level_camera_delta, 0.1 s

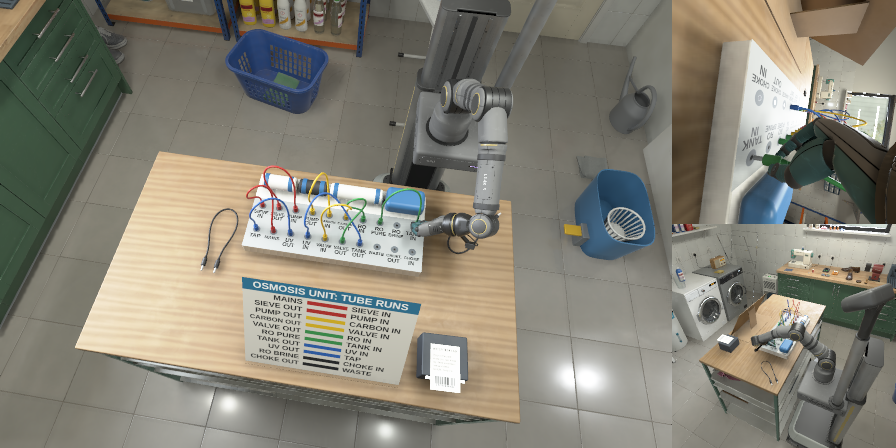R 265 1105 563, -24 72 65, -94 0 -34, 1, tips 14 30 104, 14 50 106, 6 37 53. Base. Camera 1191, 2 89 45, 100 -2 0

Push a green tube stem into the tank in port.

R499503501500500500499t503521491i503478490m500500500
